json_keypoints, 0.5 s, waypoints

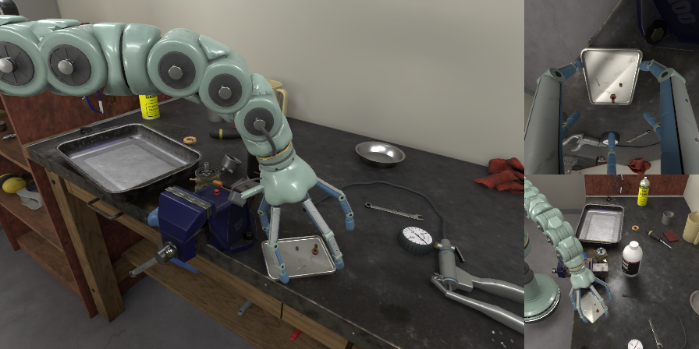R 352 -691 43, 16 -37 -92, 83 -46 33, 148, tips 0 -92 193, 86 -28 192, 44 60 196, -44 60 196, -70 -23 196. Camera -115 -677 456, 84 16 -51, 21 -98 3
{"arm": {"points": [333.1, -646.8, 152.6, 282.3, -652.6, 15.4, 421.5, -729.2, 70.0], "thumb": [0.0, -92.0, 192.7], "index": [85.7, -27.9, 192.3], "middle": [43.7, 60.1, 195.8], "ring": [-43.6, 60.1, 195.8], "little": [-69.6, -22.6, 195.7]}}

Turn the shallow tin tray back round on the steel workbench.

{"arm": {"points": [354.8, -643.5, 154.4, 298.1, -635.4, 13.2, 413.9, -765.1, 84.2], "thumb": [0.0, -91.8, 192.7], "index": [85.2, -29.3, 192.7], "middle": [52.5, 72.3, 192.9], "ring": [-52.1, 72.6, 193.0], "little": [-84.3, -27.5, 193.0]}}
